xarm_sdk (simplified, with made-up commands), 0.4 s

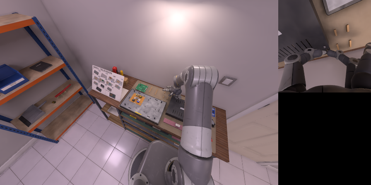R 704 138 931, 21 -7 -98, 39 92 1, 13, tips 0 -19 158, 30 124 157, 0 17 160, -30 120 161. Base. Head 28 52. Camera 6 192 1742, 54 29 -79, 47 -88 0
arm.set_servo_cartesian([703.9, 137.9, 930.9, 179.2, 12.6, 156.6])
arm.set_gripper_position(71)
arm.move_thumb(0.0, -18.7, 157.7)
arm.move_index(30.3, 124.4, 157.2)
arm.move_middle(0.0, 17.3, 160.0)
arm.move_ring(-30.3, 120.2, 161.0)
base.move(0.0, 0.0, 0.0)
head.move(27.9, 52.0)

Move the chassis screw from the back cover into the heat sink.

arm.set_servo_cartesian([703.0, 139.3, 929.4, 178.0, 2.1, 156.5])
arm.set_gripper_position(72)
arm.move_thumb(0.0, -19.0, 158.4)
arm.move_index(30.3, 124.3, 157.3)
arm.move_middle(0.0, 17.4, 159.9)
arm.move_ring(-30.3, 122.6, 158.5)
head.move(27.8, 51.9)
